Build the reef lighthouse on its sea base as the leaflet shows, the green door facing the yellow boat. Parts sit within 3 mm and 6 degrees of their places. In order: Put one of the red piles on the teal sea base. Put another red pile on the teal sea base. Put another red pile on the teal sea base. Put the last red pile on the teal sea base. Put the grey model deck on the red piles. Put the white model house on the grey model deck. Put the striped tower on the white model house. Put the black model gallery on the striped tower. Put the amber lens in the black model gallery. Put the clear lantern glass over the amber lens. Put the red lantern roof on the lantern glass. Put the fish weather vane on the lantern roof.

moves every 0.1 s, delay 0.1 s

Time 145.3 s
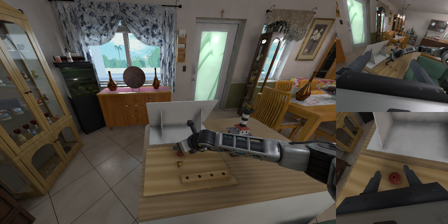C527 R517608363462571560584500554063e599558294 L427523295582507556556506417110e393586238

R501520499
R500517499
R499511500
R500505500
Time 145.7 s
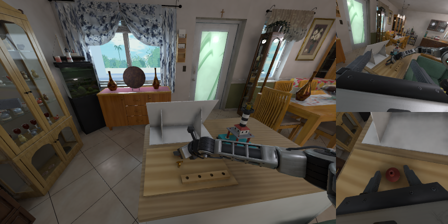C527 R517616362462571559584500554063e599561293 L427523295582507556556505417110e393586238

hold
R500500500
R500500500500500500468
hold
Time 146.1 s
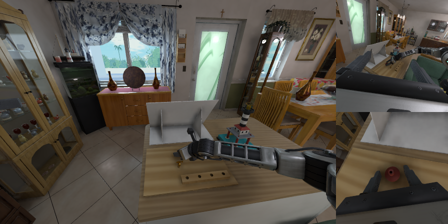C527 R517617362462571559584500554063e599562293 L427523295582507556556506417110e393586238

hold
hold
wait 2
R500490500
R501480500
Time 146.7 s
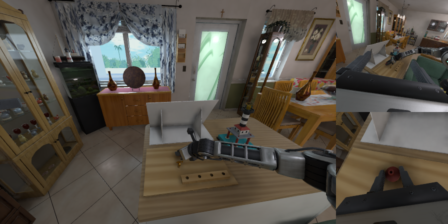C527 R517617362462571559584500554040e599562293 L427523295582507556556506417110e393586238

R504470501e507485501
R507465502500502501500e509482500
R512464503500503500500e511481498
R517465504500504500500e511482496
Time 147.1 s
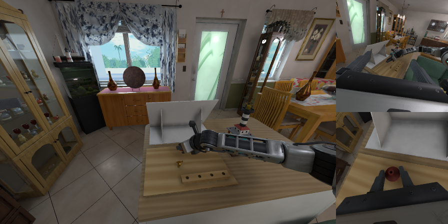C527 R519605362462571560585501553040e601556293 L427523295582507556556506417110e393585238

R524466506500506500500
R530467507500508500500
R536468509500509500500
R540468510500510500500
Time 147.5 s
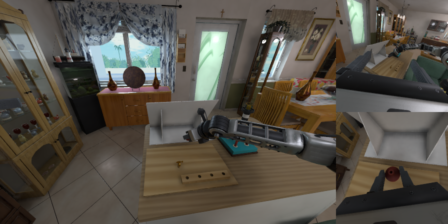C527 R529591365468571563589500545040e607549290 L427523295582507556556506417110e393586238

R542469510500511500500
R542469509500511500500
R542469510500511500500
R542469510500511500500
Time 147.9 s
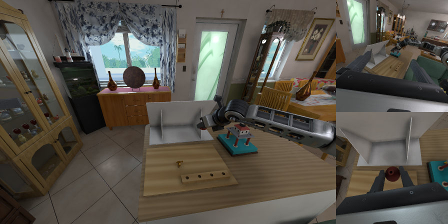C527 R547577369478571567595501530040e613543284 L427523295582507556556506417110e393586238

R542469510500511499500
R543469510500511499500
R542470509500511500500
R542470509500511500500e504489496
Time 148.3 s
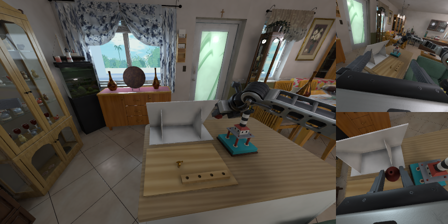C527 R566563373490571570599500514040e617539280 L427523295582507556556506417110e393586238

R542469509500511500500
R543469509500511500500
R543470509500511500500
R542471509500511499500
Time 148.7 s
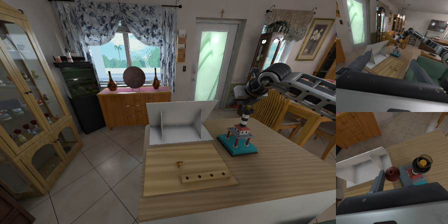C527 R582552376499571570600501500040e617536279 L427524295582507556556506417110e394586238

R539478508500511499500
R535488507500509500500
R526502506500507500500
R517513504501505499500
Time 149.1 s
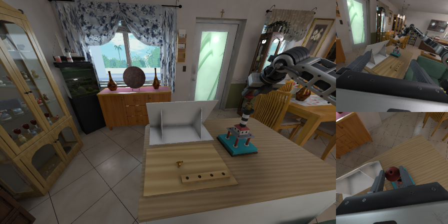C527 R599541380511571569599500484040e616533281 L427524295582507556556506417110e394586238

R508516502
R502512500
R500507499
hold
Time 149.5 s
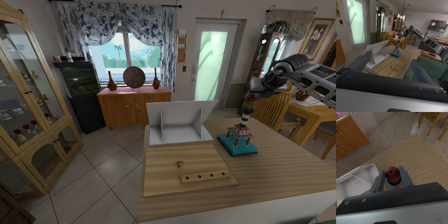C527 R606546381515571569598500478040e617535279 L427524295582507556556506417110e394586238

hold
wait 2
R498502501
R497504501
R498504500
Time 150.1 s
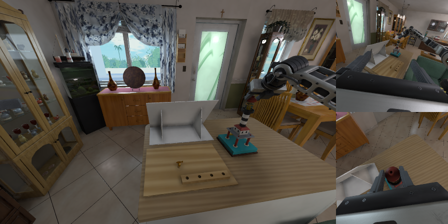C527 R606547381515571569598500478040e617535279 L427524295582507556556506417110e394586238

hold
hold
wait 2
R501501500
R501503500
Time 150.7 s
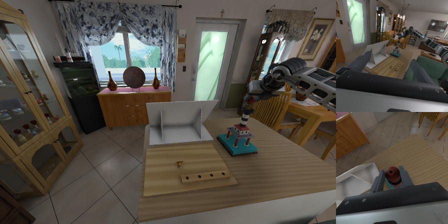C527 R605548381515571569598500479040e617535279 L427524295582507556556506417110e394586238

R500504500
R500505500
R500505500
R500505500
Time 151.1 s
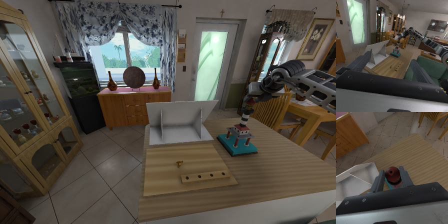C527 R605550381515571569598500478040e618536279 L427524295582507556556506417110e394586238

R500504500
R500504500
hold
R501504500499500500500
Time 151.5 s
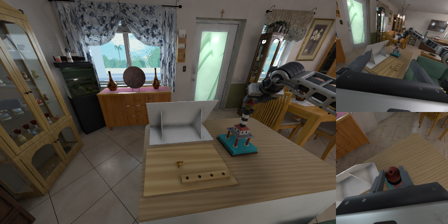C527 R605551381515570570598500479040e618536278 L427524295582507556556506417110e394586238

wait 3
R501502501499500500521
R501499501
R500489501
R499479499500500500496
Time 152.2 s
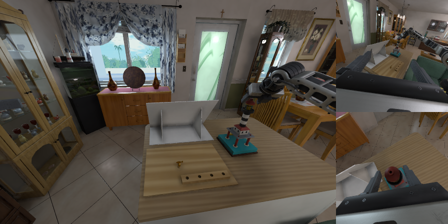C527 R605551381515571569598501479061e618536278 L427524295582507556556505417110e394586238

R498472499
R497471498
R492478493500499500500
R484489488499498500500e501494498
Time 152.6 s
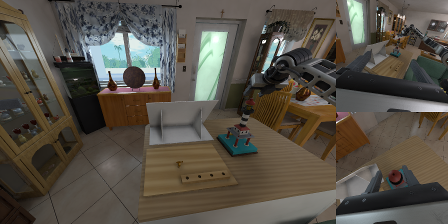C527 R605540381515571569598501479057e616533281 L427524295582507556556506417110e394586238

R476505481499497500500e506498491
R470520476499496500500
R467528473498496500500
R465531472498496500500
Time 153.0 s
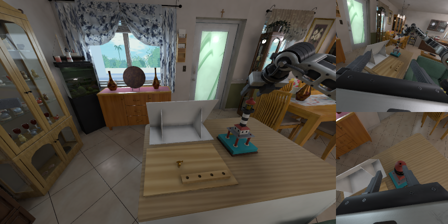C527 R595541373512572569599500483057e618532277 L427523295582507556556505417110e393585238

R464532472498495500500
R463532474498495501500
R461532477498495501500
R460532479498495500500
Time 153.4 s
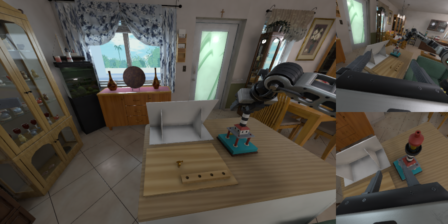C527 R581552362508573568599500489057e621535273 L427523295582507556556506417110e393585238

R459532481498495500500
R458532483498496500500
R458532486498496500500
R457532488498495501500e484507522
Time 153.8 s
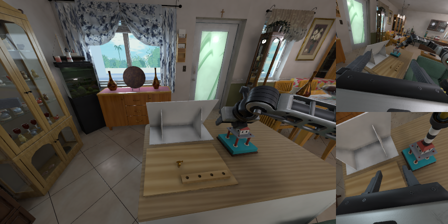C527 R564566354503575566600500495057e619539277 L427523295582507556556506417110e393585238

R457532489498495501500
R456530490498495500500
R456531491498495500500
R456531493498496500500
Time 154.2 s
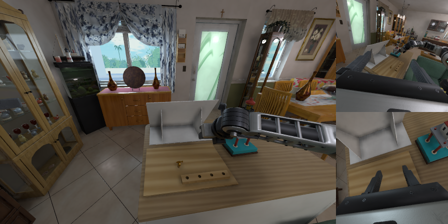C527 R545580348498577564600500502057e611543287 L427523295582507556556506417110e393586238

R456531494499496500500
R457529495499495500500e468515522
R464525496499496500500
R471519497499497500500
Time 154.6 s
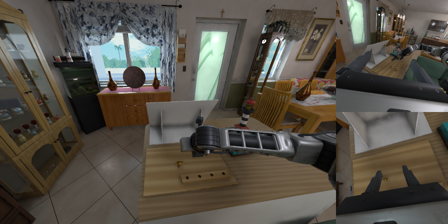C527 R526594345495578562600500509057e598551297 L427523295582507556556506417110e393586238

R480514498
R487508499499499501500
R494504499
R498501499500499500500
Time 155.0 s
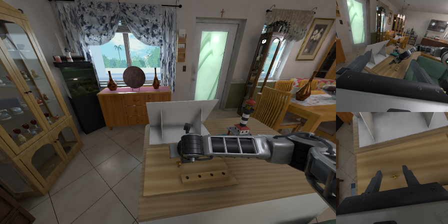C527 R514602344492579561599500512057e590555301 L427523295582507556556506417110e393585238

R500500500
hold
hold
R502507499
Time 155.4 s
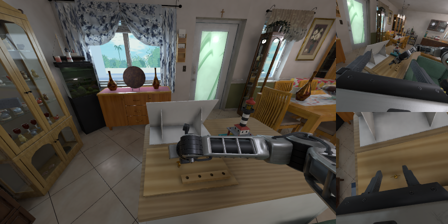C527 R514602344492579561599500513057e590555301 L427523295582507556556506417110e393585238

R503514497
R503519497500499500500
R502519498
R501515499
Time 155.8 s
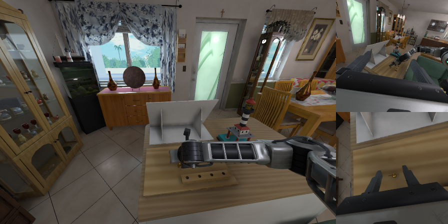C527 R515608343491579561599500514057e590557300 L427523295582507556556506417110e393585238

R500511500
hold
R500502500
hold
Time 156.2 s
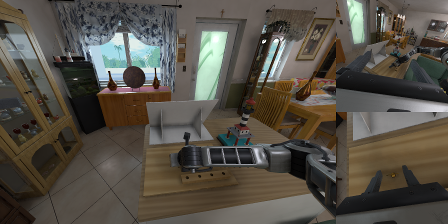C527 R515612343491579561599500514057e590560299 L427523295582507556556506417110e393585238

R500500500500500500468
hold
hold
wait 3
R500489500
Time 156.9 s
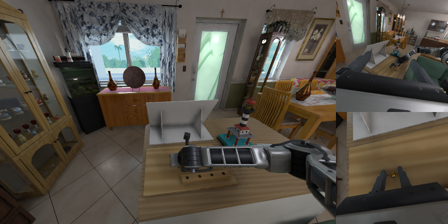C527 R515612343491579561599500514033e590560299 L427523295582507556556506417110e393585238

R501478500
R504469501e504482503
R507463503
R511462505
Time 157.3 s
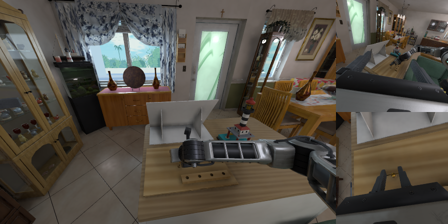C527 R515604344491579561599500514033e592556300 L427523295582507556556505417110e393585238

R517464507
R524465510
R530466513
R535468515
